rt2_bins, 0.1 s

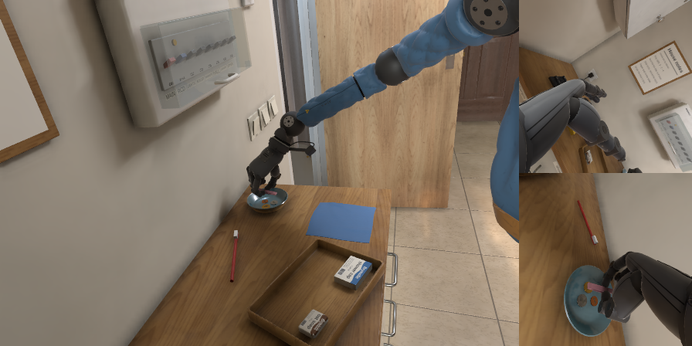R 324 -706 924, 11 -22 -97, 98 19 7, 0, tips 17 32 107, 24 53 109, 6 45 64, -14 43 57. L 426 47 1152, 1 -99 11, -99 1 13, 96, tips 17 13 122, 29 -106 124, 6 -107 125, -18 -107 121. Camera 642 152 1436, -31 -84 -44, -90 41 -15

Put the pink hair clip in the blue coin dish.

0 128 127 128 128 128 128 255 128 128 128 128 128 128 128 128 128 128 128 128 128 128 128 128 128 128 0 128 128 128 128 128 128 128 128 128 128 128 128
